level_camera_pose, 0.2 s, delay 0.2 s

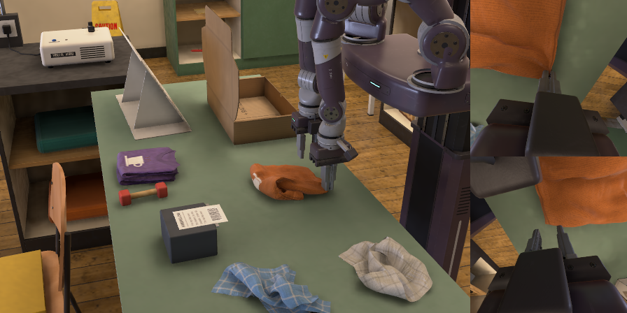R 202 752 1454, -1 100 1, -97 0 -26, 34. L 242 786 1329, 1 100 0, 96 -1 28, 3. Base. Camera 815, 0 47 89, 100 1 0
R550688614499600501403500474034 L561696582501600500596499528003 B500500500

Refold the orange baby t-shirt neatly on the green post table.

R550688613 L561696582501600500596499528002
